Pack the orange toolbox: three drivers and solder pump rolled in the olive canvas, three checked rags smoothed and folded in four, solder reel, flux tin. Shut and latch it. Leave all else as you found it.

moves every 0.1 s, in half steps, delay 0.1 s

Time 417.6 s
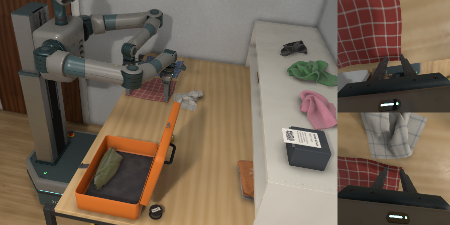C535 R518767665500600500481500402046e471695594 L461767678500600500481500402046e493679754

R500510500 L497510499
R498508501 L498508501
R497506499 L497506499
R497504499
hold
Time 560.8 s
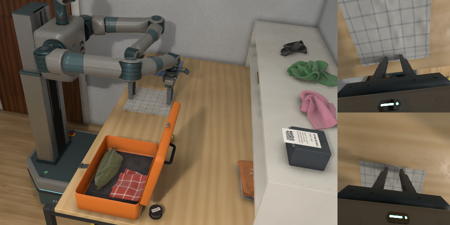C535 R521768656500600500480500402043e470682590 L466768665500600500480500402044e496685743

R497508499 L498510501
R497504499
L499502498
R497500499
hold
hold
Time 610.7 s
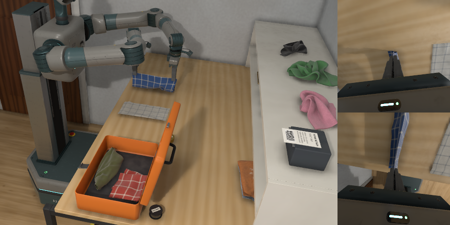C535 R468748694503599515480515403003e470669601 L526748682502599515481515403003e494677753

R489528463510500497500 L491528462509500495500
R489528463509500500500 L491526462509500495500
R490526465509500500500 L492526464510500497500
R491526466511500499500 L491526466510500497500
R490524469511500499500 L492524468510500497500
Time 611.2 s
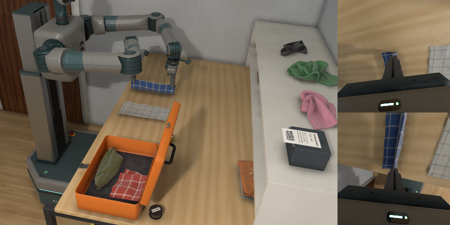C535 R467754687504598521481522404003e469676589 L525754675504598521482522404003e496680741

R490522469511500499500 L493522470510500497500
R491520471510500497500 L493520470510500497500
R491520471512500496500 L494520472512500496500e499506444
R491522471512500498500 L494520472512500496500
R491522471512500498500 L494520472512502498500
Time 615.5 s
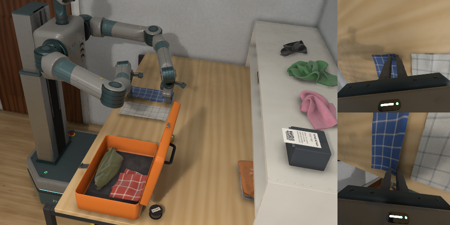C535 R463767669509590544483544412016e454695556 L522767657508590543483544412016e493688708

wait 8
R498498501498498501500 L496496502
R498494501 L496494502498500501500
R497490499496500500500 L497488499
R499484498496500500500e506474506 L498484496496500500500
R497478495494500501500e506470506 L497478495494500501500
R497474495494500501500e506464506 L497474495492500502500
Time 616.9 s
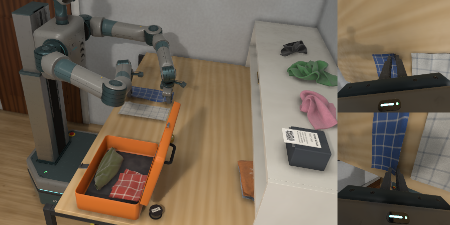C535 R463766668508591542483542411016e455692557 L521766657508590542483543411016e493686709

R497474495492500502500e507474505 L497474495492500502500
R497476495494500501500e505474509 L497476495494500501500e501494506
R498482496494500501500 L495480496496500500500e499484503
R496486497 L496486497e498488501
L497492499498500501500
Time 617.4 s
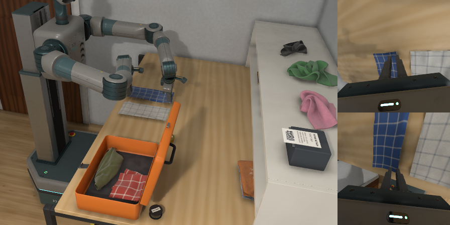C535 R463761667507593537482538409016e456686558 L521761655507592537482538409016e493683711

hold
hold
L499498503
hold
hold
hold
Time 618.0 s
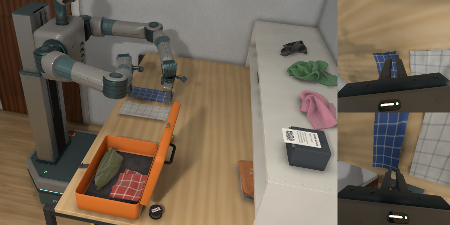C535 R463760667507593537482538409016e456686559 L521760655507593537482538409016e493683711

R499498503 L497498504
R500500504 L498498505
hold
hold
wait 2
R497494499497500499512 L497496504498502501534
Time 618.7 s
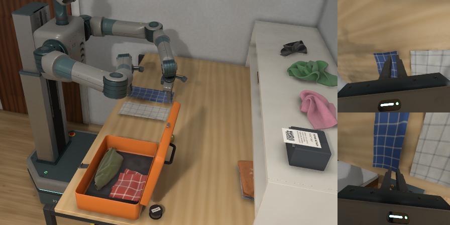C535 R463760667507593537482538409016e456686559 L521760656507593537482538409016e494683712

R497492495 L498492505496504502500
R498484488496500500500 L499484510493508504500
R498480479494500501500 L497478515491512505500
R498474471491500500500 L496474518489514506500
R496472468489500501500 L496472522488516507500
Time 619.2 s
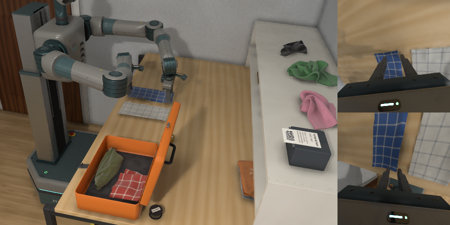C535 R463758664507594534482535408028e455682558 L521758657507594533477534409050e495681718

R499470464488500502500 L496472522486518508500
R501470459488500504500 L495472525486522508500
R504472448490500503500 L492478532488526507500
R507476437492500502500 L488482536488530507500
R509478427491500500500e459476454 L483488541488534507500
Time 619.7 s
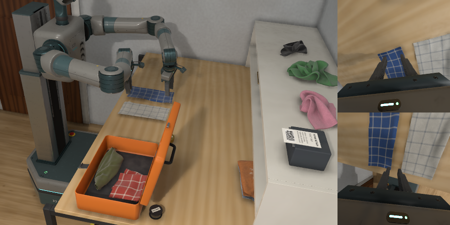C535 R463752655505596527482527406028e451676552 L520753663506597523460523411050e496679732

R512480421491502500500 L482490543490538507500
R513480418489502501500 L481492544490540507500
R513480418490500503500 L481494544489540506500
R513480418492500502500 L481494544489540506500
R512480416492500502500 L482494546489540506500e490502571
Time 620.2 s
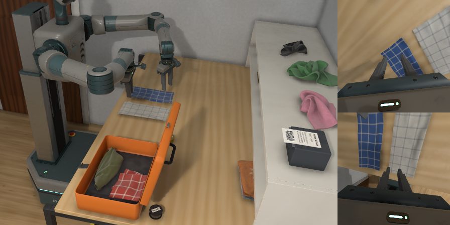C535 R466748638504598521481521404028e440672541 L517751672507599512435514425050e495679749

R512480416492500502500 L481492544490540507500
R514480415489500501500e455490463 L481492544489540508500
R512482416489500501500e454486466 L481494544488540507500
R515482417489500501500 L482494546489540506500
R513480418492500502500 L482494546489538506500
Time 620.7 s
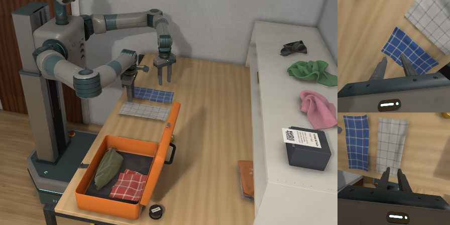C535 R470743617503599514481515403028e429670532 L513750683504600501414504450050e492681765

R515480417492500502500 L481492544489538506500
R514482415492500502500 L480494543489538506500
R515484417491500500500 L481494540489538506500
R517486418491500500500e467496481 L481496537490534503500
R520488419491500500500 L480498534492532502500
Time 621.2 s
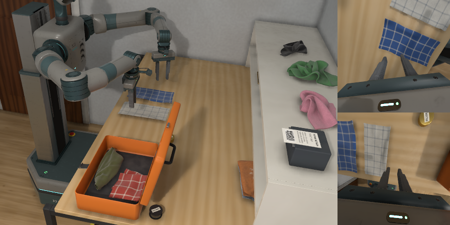C535 R473740599502600509481509402028e419670526 L509749692500600493403498476050e487683779

R523492420 L480500531493530499500
R525494421494500501500 L481500528495528498500
R524496419494500501500 L482502526494528497500
R524496419494500501500 L480502527492528498500
R523496420493500499500 L480502527493528499500e480508535
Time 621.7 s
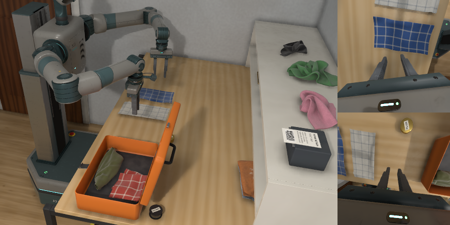C535 R479739581501600505481505402028e413671523 L505749698499599488400499498050e482685788

R524494421493500499500 L480502527493526499500e479504536
R524494426493502499500 L481500524495524498500
R520496432494502501500 L482502521495524498500
R515496449 L486500517495518498500
R511498465496500500500 L491500512497512499500
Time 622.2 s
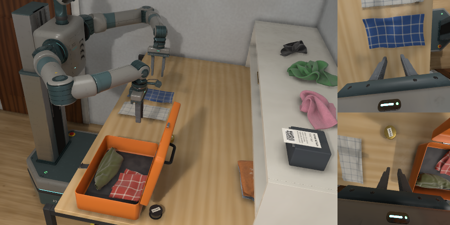C535 R484738566500600501480501402028e411672521 L501750702497599483401500517050e478686795

R504498482
hold
hold
hold
hold
B500493500
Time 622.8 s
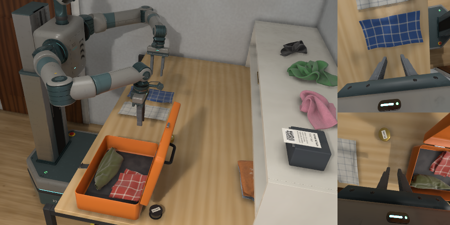C535 R485738563500600500481500402028e410672521 L501750703497599483402500519050e477687796

B500481501
B500467501
R497502490 B500455500
L496496493 B499446500
B499439501
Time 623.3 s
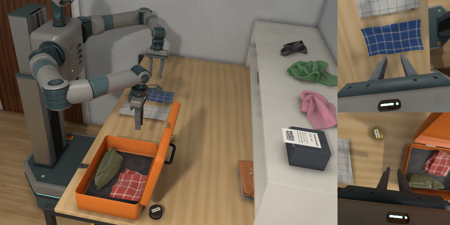C535 R481738545500600500481500402028e407672503 L497750685497598483402500519050e474686778

B500436501
B500436500
B500440500
B500446500
B500454500
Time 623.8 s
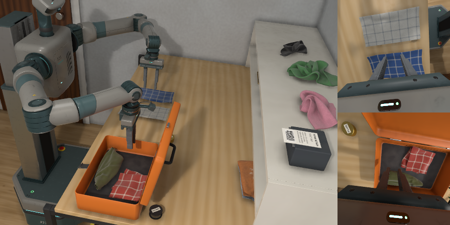C535 R475738514500600500481500402028e401672472 L491750654497599483402500519050e467687747

B499466500
B500479500
hold
hold
hold
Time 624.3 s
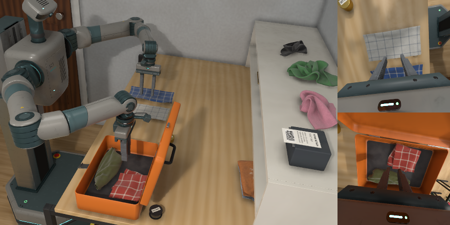C535 R474738504500600500481500402028e399672462 L489750645497599483402500519050e465687737

hold
hold
hold
hold
hold
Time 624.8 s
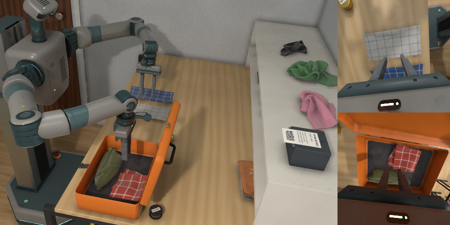C535 R473738504500600500481500402028e399672462 L489750644497599483402500519050e465687737

R501504502
R502514499
R505530497
R509546495
R512558493
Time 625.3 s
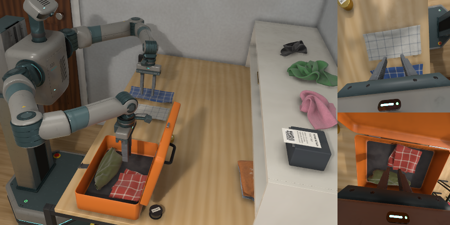C535 R475743504500600500481500402028e400674462 L489750645497599483402500519050e465687737

R512566493
R512566493
R512562496
R507550496500500500500
R504538498
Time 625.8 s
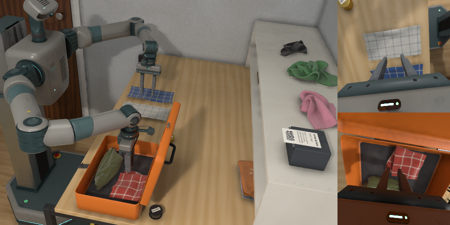C535 R477756503500600500481500402028e403680463 L489750645497599483402500519050e465687737

R502530499
R500526500e509506504
R498524501
R498520501
R498514501
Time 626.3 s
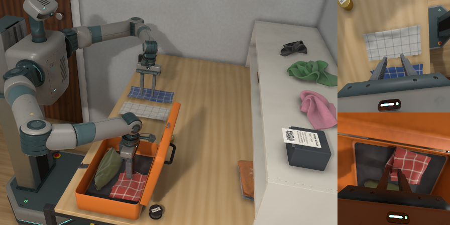C535 R478763502500600500481500402028e403682463 L489750645497599483402500519050e465686737

R498508501
hold
R498500501
hold
hold
hold
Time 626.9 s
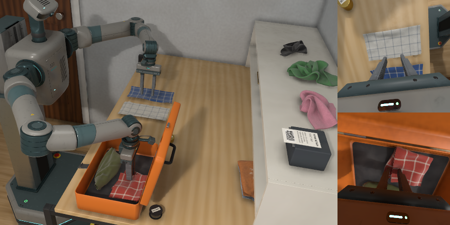C535 R478764502500600500481500402028e404683463 L489750645497599483402500519050e465686737

hold
hold
R497496499
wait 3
R500498500496500500500
R503496501492500502500
R507496501483500502500
R511494499477500503500
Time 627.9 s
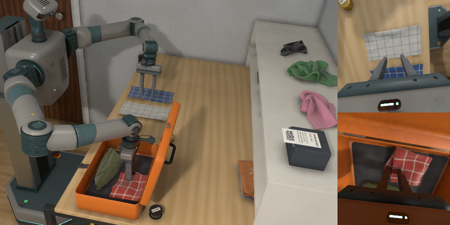C535 R478764502499600496481496402028e406682464 L489750645497599483402500519050e465686737

R512496498473500505500
R512496498472500506500
R510498497477500503500
R506498499483500502500
R502498499
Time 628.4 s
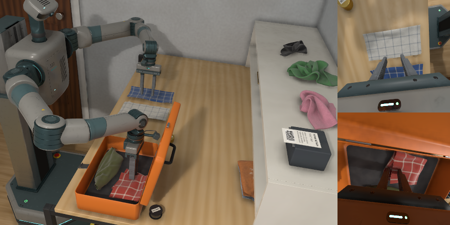C535 R481764501496597478481478404028e415680469 L489750645497599483402500519050e465686737

hold
hold
hold
hold
R498498501500500500490
R498498501500500500490
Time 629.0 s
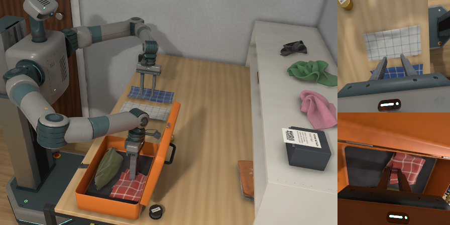C535 R481764501496597477481476405018e415680470 L489750645497599483402500519050e465686737

R498498501500500500490
R498498501500500500491
R498498501500500500493
hold
R498498501500500500495
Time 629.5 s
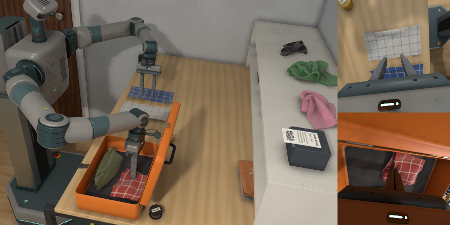C535 R481764501495597477481476405003e415680470 L489750645497599483402500519050e465686737

hold
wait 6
R498498501497502499500
R499496503
R498492505497504499500
R499488507497506499500
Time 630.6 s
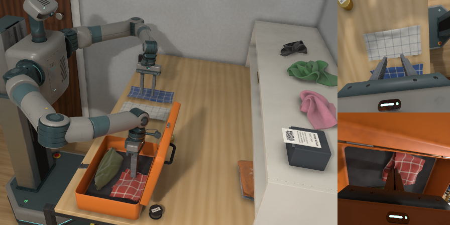C535 R481764502495597475480475405002e416680470 L489750645497599483402500519050e465686737

R500486509495510498500
R501486511494512497500
R503490514494514497500
R506494515494514497500
R507496517494516497500
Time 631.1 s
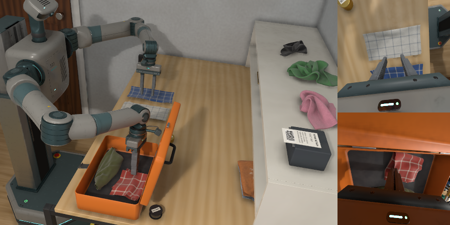C535 R482761504495596472472472408002e419679473 L489750645497599483402500519050e465686737

R507498517495516496500
R504500516495514496500
R503500514496512497500
R504500512496510497500
R502500508499508498500
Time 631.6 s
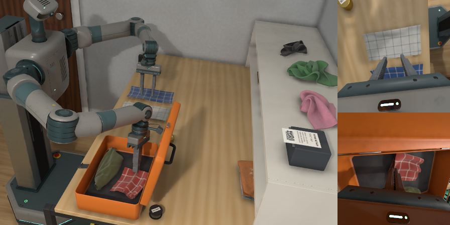C535 R484762508494595469461469413002e423679476 L489750645497599483402500519050e465686737

hold
hold
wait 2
R498496501499502498500
R497494499497504499500
R497488499496508497500
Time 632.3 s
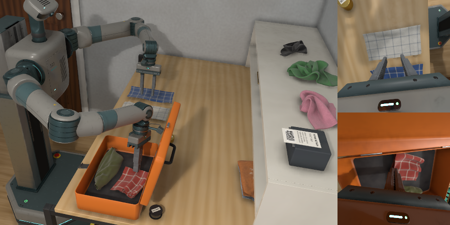C535 R484762508494595469459469414002e423679476 L489750645497599483402500519050e465686737

R496484497494512497500
R496482497493514495500
R494482497491516496500
R495486498494514497500e510488510
R495492498495512498500
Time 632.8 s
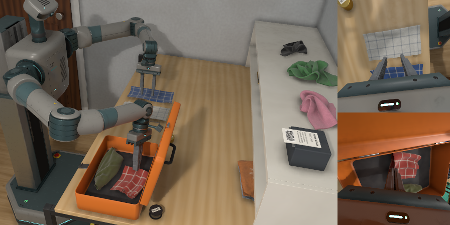C535 R483759507494594465451467420002e424677477 L489750645497599483402500519050e465686737

R495502498499508498500
R495508498
R495514498504502498500
R497514499
R497510499
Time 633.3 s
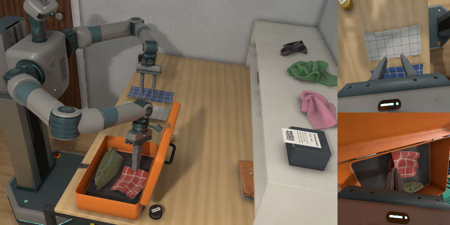C535 R482760507493594465447467422002e424677477 L489750645497599483402500519050e465686737

R497506499502500499500
hold
hold
R498500501
hold
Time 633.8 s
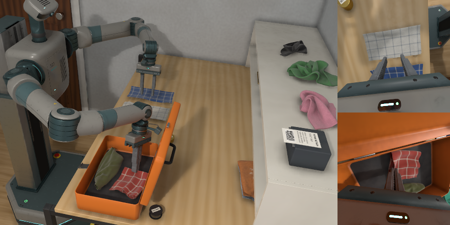C535 R482762507493594466447468422002e423678476 L489750645497599483402500519050e465686737

hold
hold
R498498501500500500515
R498498501500500500514
hold
hold
